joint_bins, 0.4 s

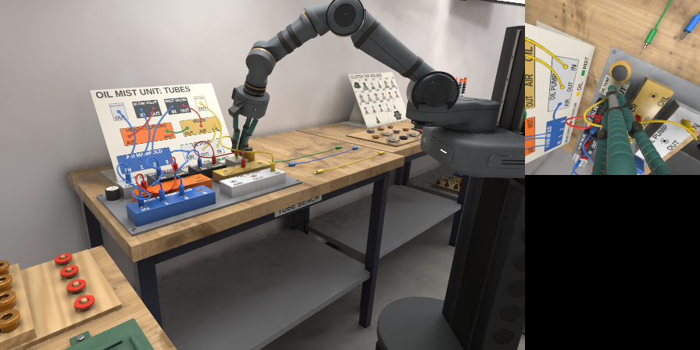R joints -27 37 45 79 -30 46 63, 715 -74 898, 27 -25 -93, -92 -33 -18, 15. Torso joints 716. Base. Camera 566 995 1184, 6 -94 -33, -100 -7 0

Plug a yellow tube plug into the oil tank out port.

129 130 128 140 137 108 112 0 128 128 128 128
